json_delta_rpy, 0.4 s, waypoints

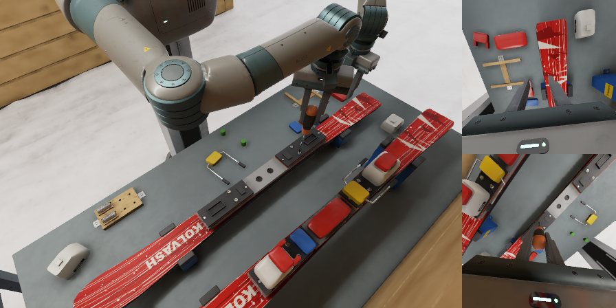R 563 104 263, 0 0 -100, -83 -56 0, 29. L 489 403 144, 0 0 -100, 100 0 0, 50. Base. Camera 833 -361 801, -48 33 -81, 62 78 -4

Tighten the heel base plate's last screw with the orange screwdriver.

{"right": {"position": {"x": 0.4, "y": 0.0, "z": -4.0}, "rotation": {"roll": -0.2, "pitch": 0.0, "yaw": -61.5}, "grip": 0.00}, "left": {"position": {"x": 0.6, "y": -0.4, "z": 0.2}}, "base": {"forward": -0.2, "left": -0.3, "turn_left": 0.0}}
